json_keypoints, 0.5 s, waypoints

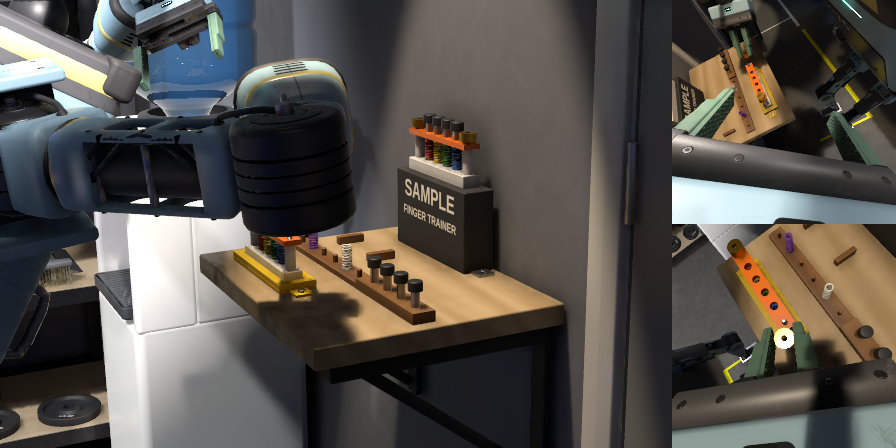R 391 -112 99, 21 59 -78, 94 -35 -1, 22. L 341 198 260, -16 -77 -61, -80 47 -38, 110. Camera -46 -1386 443, 35 90 -25, 93 -37 -2
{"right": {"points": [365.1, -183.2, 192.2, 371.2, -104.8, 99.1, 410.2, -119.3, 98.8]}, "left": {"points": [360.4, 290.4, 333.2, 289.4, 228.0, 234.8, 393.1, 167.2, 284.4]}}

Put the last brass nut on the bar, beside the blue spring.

{"right": {"points": [371.6, -167.7, 192.1, 387.4, -92.9, 99.1, 406.2, -99.9, 98.9]}, "left": {"points": [360.4, 290.3, 333.1, 289.4, 227.8, 234.7, 393.1, 167.1, 284.3]}}
